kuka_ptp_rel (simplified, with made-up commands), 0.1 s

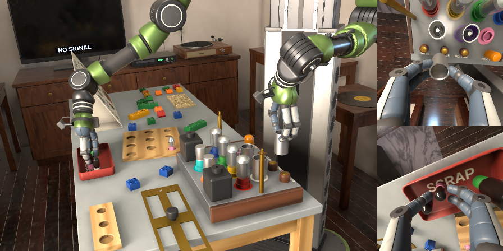R joints 42 23 41 45 -60 83, 493 -499 46, 0 0 -100, -84 -54 0, 28, tips 0 -23 146, 12 22 146, -12 22 146. L joints -18 -11 103 38 -107 72, 329 72 163, 0 0 -100, -67 -74 0, 27, tips 0 23 145, 12 -21 146, -12 -22 145. Torso joints 824. Base. Camera 1225 349 570, -78 -50 -38, -52 85 -6

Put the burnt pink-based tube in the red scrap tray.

R: PTP_REL {A1 0.09, A2 -1.35, A3 4.23, A4 -1.04, A5 -3.13, A6 1.40}
L: GRIP(11.8)
